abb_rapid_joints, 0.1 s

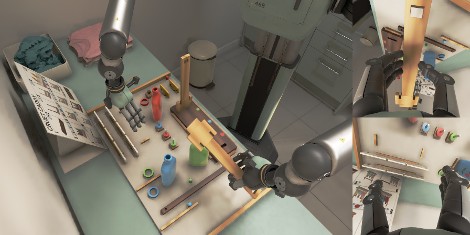R joints 102 34 -124 75 -66 16 42, 627 -299 194, 1 0 -100, 0 100 0, 126, tips 0 -75 145, 23 74 147, 0 74 147, -23 74 147. L joints 85 35 -96 67 -71 33 -57, 592 149 209, -19 -54 -82, 98 -9 -17, 30, tips 0 24 144, 23 -24 146, 0 -24 146, -23 -25 146. Torso joints 841. Base. Camera 978 204 949, -48 -36 -80, -59 81 -1
T_ROB_R: MoveAbsJ [102.3,33.6,-123.9,74.8,-65.8,16.2,41.8], vmax, fine, tool0;
T_ROB_R: g_MoveTo 126.1;
T_ROB_R: Set_thumb [0.0,-75.3,145.1];
T_ROB_R: Set_index [23.0,73.7,146.7];
T_ROB_R: Set_middle [0.0,73.7,146.7];
T_ROB_R: Set_ring [-23.0,73.7,146.7];
T_ROB_L: MoveAbsJ [84.9,34.7,-95.7,67.5,-71.0,33.3,-56.7], vmax, fine, tool0;
T_ROB_L: g_MoveTo 30.4;
T_ROB_L: Set_thumb [0.0,23.9,143.9];
T_ROB_L: Set_index [23.0,-23.9,145.9];
T_ROB_L: Set_middle [0.0,-24.3,146.1];
T_ROB_L: Set_ring [-23.0,-24.7,145.7];
Set_torso [841.0];
Set_base [0.0,0.0,0.0];

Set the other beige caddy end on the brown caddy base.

T_ROB_R: MoveAbsJ [102.4,33.6,-123.9,74.8,-65.8,16.2,41.8], vmax, fine, tool0;
T_ROB_R: Set_ring [-23.0,73.6,146.8];
T_ROB_L: MoveAbsJ [83.1,37.5,-93.4,69.1,-71.3,37.0,-43.0], vmax, fine, tool0;
T_ROB_L: g_MoveTo 15.5;
T_ROB_L: Set_thumb [0.0,5.2,136.3];
T_ROB_L: Set_index [23.0,-15.1,143.8];
T_ROB_L: Set_middle [0.0,-12.2,142.8];
T_ROB_L: Set_ring [-23.0,-12.1,141.2];
Set_torso [840.0];
